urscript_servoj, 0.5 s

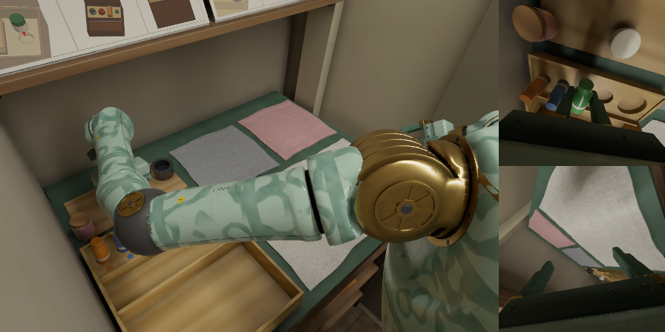R joints 27 3 -37 116 62 -103 -28, 432 63 971, 34 63 -70, -83 -15 -54, 110. L joints -13 67 24 67 110 -123 -119, 231 682 881, -22 -11 -97, 75 -65 -10, 28. Torso joints 355. Base. Camera -212 378 1495, 72 6 -69, 12 -99 4
servoj([0.4787, 0.0449, -0.6531, 2.0188, 1.0738, -1.7903, -0.4858]) # right
rq_move(0) # right
servoj([-0.2280, 1.1669, 0.4229, 1.1619, 1.9120, -2.1385, -2.0790]) # left
rq_move(189) # left
set_torso([0.355])
set_base([0.000, 0.000, 0.0000])

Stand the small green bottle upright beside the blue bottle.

servoj([0.4788, 0.0445, -0.6535, 2.0188, 1.0726, -1.7910, -0.4849]) # right
servoj([-0.2425, 1.1682, 0.4327, 1.1775, 1.9094, -2.1359, -2.0603]) # left
rq_move(210) # left
set_base([0.000, 0.000, -0.0004])
